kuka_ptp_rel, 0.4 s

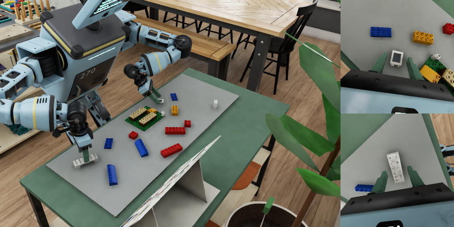R joints 123 75 -103 125 85 -82 -18, 401 -355 57, -1 -1 -100, -93 37 0, 55. L joints 114 27 -115 143 44 -115 149, 370 182 38, 55 36 -75, 54 -84 -1, 54. Torso joints 365. Base. Camera 1175 -880 938, -45 66 -60, 81 59 4

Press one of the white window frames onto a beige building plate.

L: PTP_REL {A1 -0.58, A2 0.88, A3 -1.36, A4 -1.18, A5 -2.17, A6 1.49, A7 -1.04}
L: GRIP(14.0)
